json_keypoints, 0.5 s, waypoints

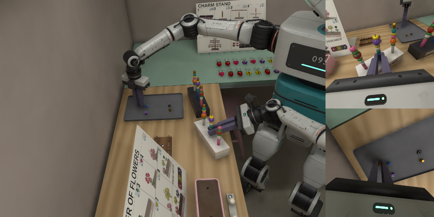R 383 -673 22, 0 0 -100, -16 99 0, 13. L 366 -262 65, 50 -73 -48, -83 -56 0, 11. Base. Camera 1020 138 864, -53 -54 -66, -66 75 -9
{"right": {"points": [383.2, -672.6, 141.9, 385.9, -688.7, 21.9, 380.5, -656.5, 21.9]}, "left": {"points": [306.2, -174.4, 122.3, 352.8, -270.4, 65.2, 378.6, -252.7, 65.2]}, "base": [0.0, 0.0, 0.000]}

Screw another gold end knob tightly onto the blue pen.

{"right": {"points": [381.2, -641.2, 185.4, 388.1, -655.3, 65.5, 375.2, -627.6, 65.4]}, "left": {"points": [306.2, -174.3, 122.3, 353.8, -269.6, 65.2, 377.6, -253.3, 65.2]}, "base": [0.3, 0.0, 0.000]}
